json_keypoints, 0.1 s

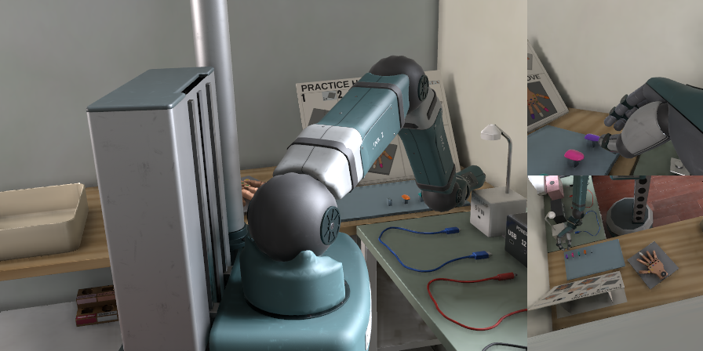R 392 712 52, -10 82 -57, 88 34 34, 15, tips 15 34 124, 22 61 126, 4 66 125. Base. Camera 126 -734 591, -13 94 -32, 99 11 -6
{"arm": {"points": [404.2, 614.2, 120.1, 377.2, 706.5, 46.3, 407.7, 718.3, 58.1], "thumb": [15.3, 33.8, 124.4], "index": [21.5, 61.1, 125.5], "middle": [4.2, 66.2, 125.1]}, "base": [0.0, 0.0, 0.000]}

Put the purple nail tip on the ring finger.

{"arm": {"points": [404.3, 614.2, 120.1, 377.8, 706.7, 46.5, 407.2, 718.1, 57.9], "thumb": [15.1, 33.7, 124.5], "index": [21.5, 58.8, 125.5], "middle": [4.3, 66.3, 125.0]}}
